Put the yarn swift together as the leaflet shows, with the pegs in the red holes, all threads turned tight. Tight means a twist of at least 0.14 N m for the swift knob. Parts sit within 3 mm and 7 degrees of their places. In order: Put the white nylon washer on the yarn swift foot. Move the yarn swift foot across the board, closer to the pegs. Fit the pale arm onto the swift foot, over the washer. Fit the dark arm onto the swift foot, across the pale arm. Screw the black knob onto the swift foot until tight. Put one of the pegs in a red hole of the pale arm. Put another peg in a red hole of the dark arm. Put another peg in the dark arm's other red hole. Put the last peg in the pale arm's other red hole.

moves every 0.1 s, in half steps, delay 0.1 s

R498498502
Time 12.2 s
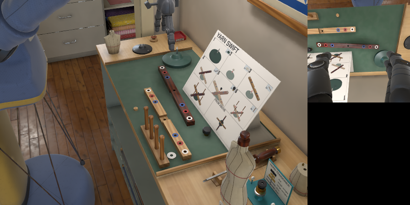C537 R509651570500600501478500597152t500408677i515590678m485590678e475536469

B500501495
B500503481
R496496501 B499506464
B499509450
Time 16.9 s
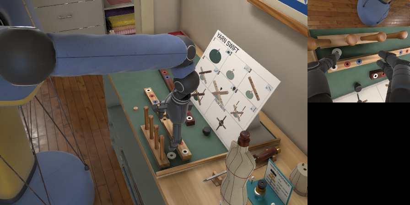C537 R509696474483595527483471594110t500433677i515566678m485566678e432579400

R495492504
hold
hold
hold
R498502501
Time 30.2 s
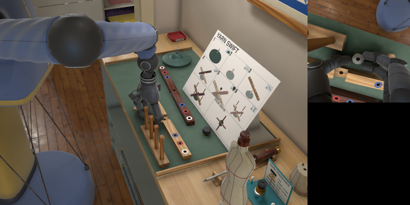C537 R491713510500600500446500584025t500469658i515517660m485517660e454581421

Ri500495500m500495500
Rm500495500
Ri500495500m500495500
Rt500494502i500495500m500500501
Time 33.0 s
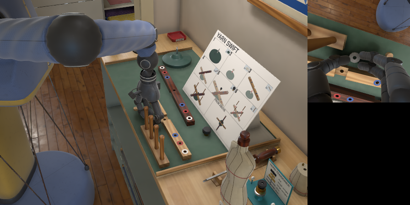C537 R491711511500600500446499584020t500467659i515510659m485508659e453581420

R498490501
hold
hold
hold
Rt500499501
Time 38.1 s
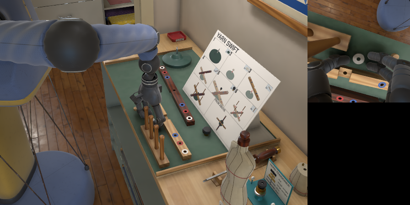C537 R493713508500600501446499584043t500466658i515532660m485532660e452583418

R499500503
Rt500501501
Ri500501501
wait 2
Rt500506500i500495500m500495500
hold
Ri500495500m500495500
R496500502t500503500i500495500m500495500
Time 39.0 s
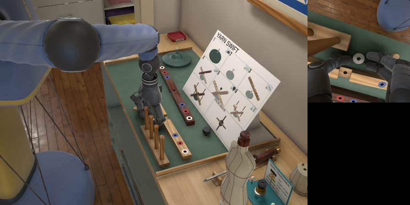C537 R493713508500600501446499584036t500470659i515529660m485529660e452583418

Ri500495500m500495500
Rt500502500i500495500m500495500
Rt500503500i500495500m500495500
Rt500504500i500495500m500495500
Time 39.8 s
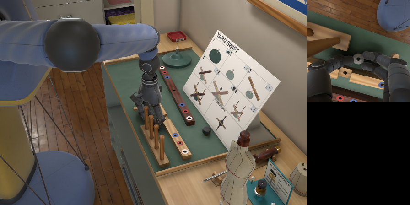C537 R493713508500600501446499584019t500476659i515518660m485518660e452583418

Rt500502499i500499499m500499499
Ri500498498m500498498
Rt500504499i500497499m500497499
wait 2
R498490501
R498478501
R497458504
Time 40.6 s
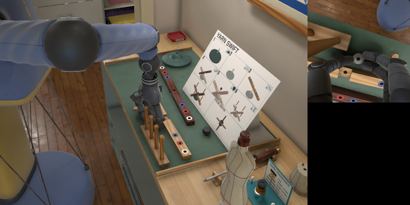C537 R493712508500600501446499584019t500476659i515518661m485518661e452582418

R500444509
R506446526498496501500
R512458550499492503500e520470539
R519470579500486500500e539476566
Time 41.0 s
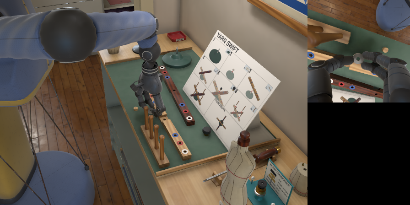C537 R494701512500600501444499583019t500476659i515518661m485517661e451577419

R527478605500480500500e554486583
R529480619500478500500e561488602
R530480623500478500500e555488604
R530478621499478498500e550490607
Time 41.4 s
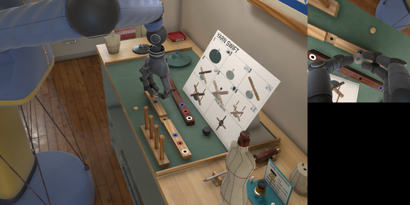C537 R499697531499600501434499575019t500476659i515518661m485517661e462572438

R531478623499478498500e544488610
R531478623502478499500e538490610
R531478623502476499500
R531478624501476497500
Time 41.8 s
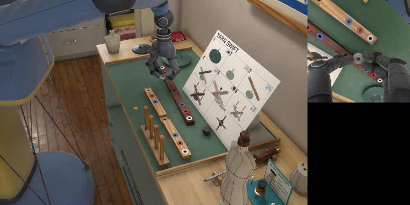C537 R507692561499600500421499561019t500476659i515518661m485517661e472568463

R531478623501478497500
R531480623502478499500e517494618
R531478623500478500500
R531478624501478497500
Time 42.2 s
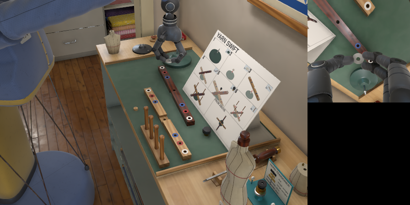C537 R514688588499600500412499547019t500476659i515518661m485517661e477567489

R530480621501478497500
R527482611502478499500e494498615
R526482603502480499500e490500611
R521488583501486497500
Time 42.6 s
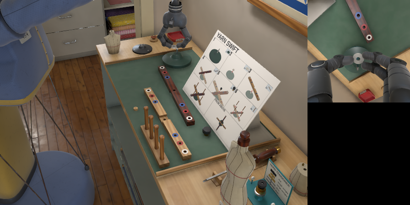C537 R521684614498600500405499531019t500476659i515518661m485517661e477565517

R515496561501490497500
R508510536501492497500
R501522517
R499518503
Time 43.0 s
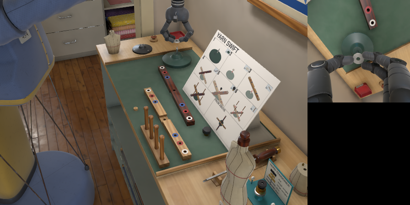C537 R525685625499600499403500524019t500476659i515518661m485517661e475567532

R499508498
R497500499
hold
hold
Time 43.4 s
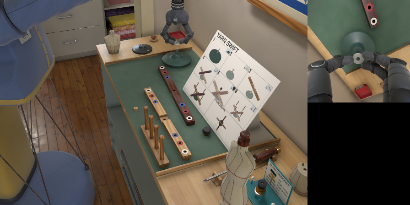C537 R525687626500600500403500524019t500476659i515518661m485517661e476569533

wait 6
R499498498
hold
hold
hold
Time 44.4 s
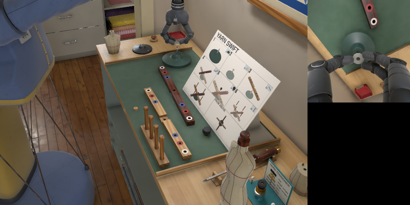C537 R525687625500600500403500524019t500476659i515518661m485517661e476569532

R498500501
R500504500
R503506501
R503506501
R500506500
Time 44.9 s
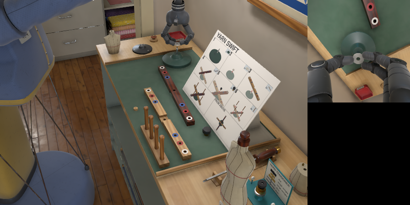C537 R526688625500600500403500524019t500476659i515518661m485517661e476570532

R500506500
R500506500
R498506501
R498508501
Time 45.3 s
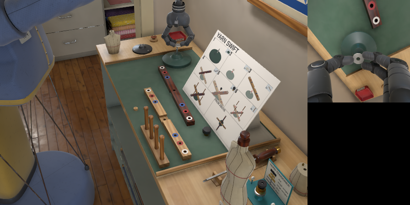C537 R526690625500600500403500524019t500476659i515518661m485517661e476571533

R498508501
R497508499
R497508499
R498510501
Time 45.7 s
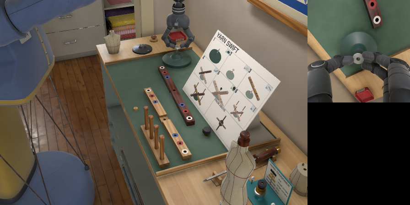C537 R526692625500600500403500524019t500476659i515518661m485517661e477572533

R498510501
R496508502
R496508502
R498508501t500504499i500497499m500497499
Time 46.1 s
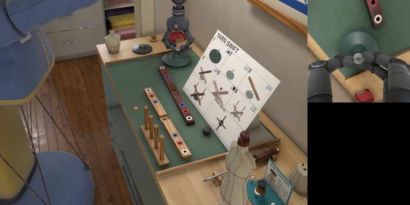C537 R526695625500600500403500524017t500477659i515517660m485517660e477574533

R498508501
R498508501
R498510501
R498510501
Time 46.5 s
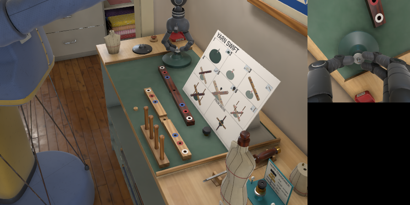C537 R526697625500600500403500524017t500477659i515517660m485517660e478575533

R498508501
R498508501
R497510499
R497510499
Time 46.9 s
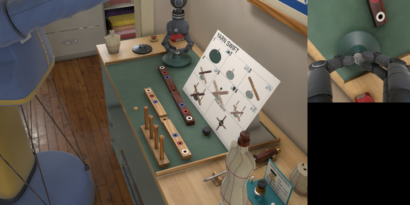C537 R526700625500600500403500524016t500477659i515517660m485516660e478577533

R500508500
R498506501
R497496499
hold
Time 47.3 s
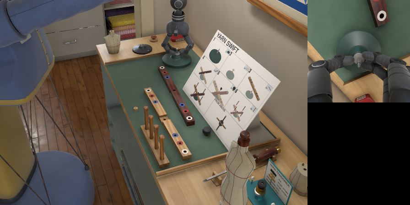C537 R526701625500600500403500524017t500477659i515517660m485517660e479578533

hold
hold
hold
hold
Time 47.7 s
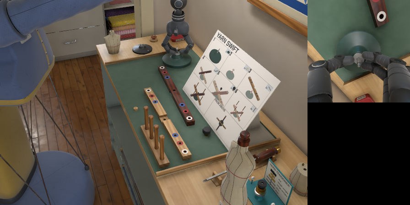C537 R526701625500600500403500524017t500477659i515517660m485517660e479578533

R498498501t500502499i500498499m500498499
Rt500500499i500499500m500499500
Rt500498500i500502500m500502500
Rt500497500i500503500m500503500
Rt500496500i500505500m500505500
Rt500493500i500510500m500510500
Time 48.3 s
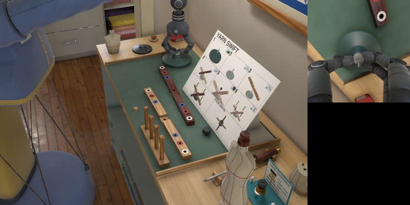C537 R526701625500600500403500524019t500476659i515518660m485518660e479578533

Ri500509500m500510500
Rt500497500
hold
hold
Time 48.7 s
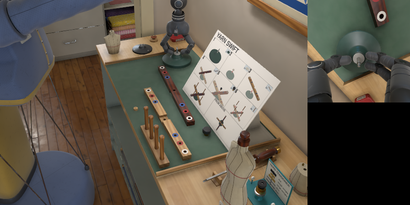C537 R526701625500600500403500524035t500470659i515527661m485528660e479578533

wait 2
R498492501
R498482501
R498478501
R498480501
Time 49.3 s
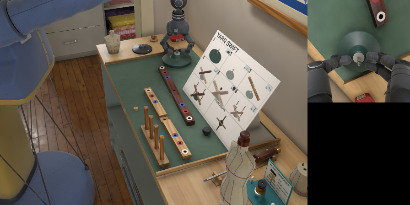C537 R526699625500600500403500524036t500470659i515528661m485529660e478577533

R498488501
R498494501
hold
hold
Rt500498502i500503502m500502502
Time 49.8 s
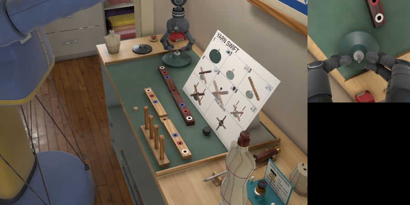C537 R526697625500600500403500524036t500470659i515528661m485529660e478576533

Rt500489511i500516512m500515512
Rt500463520i500538519m500538519
Rt500450517i500548516m500547516
Rt500456507i500541506m500541506
Ri500523500m500523500
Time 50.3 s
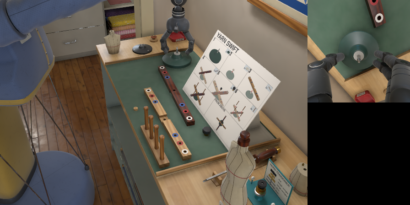C537 R526697625500600500403500524102t500437679i515562679m485563679e478576533

Rt500486497i500514498m500514498
Rt500493498
Rm500505499
R497502499
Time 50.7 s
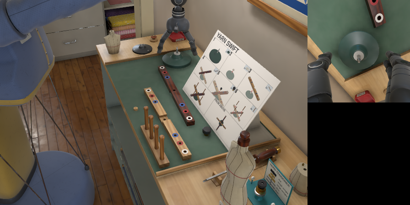C537 R526697625500600500403500524152t500410677i515588679m485588679e478576533

R497514499
R498528501
R498534501
R498534501
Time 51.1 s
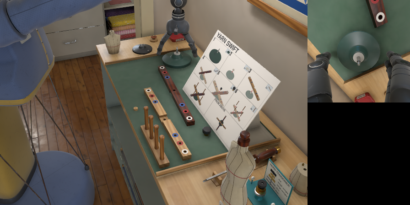C537 R526700625500600500403500524152t500408676i515590678m485591678e479578533

R497528499
R497520499
R497508499
R498500501
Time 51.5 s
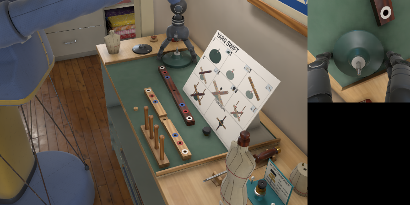C537 R526707625500600500403500524152t500408676i515590678m485591678e480582534

hold
Rt500505500i500495500m500495500
hold
Rt500505500m500495500
Rt500504500i500496500m500496500
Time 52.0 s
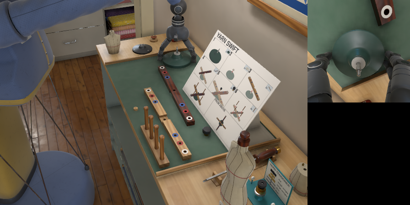C537 R526707625500600500403500524152t500412677i515586679m485587678e480583534

Rt500504500i500496500m500495500
Ri500496500m500496500
Rt500498500i500496500m500496500
Ri500496500m500496500
Rt500506502i500497501m500496501
Rt500518504i500489503m500489503
Rt500528505i500481504m500481504
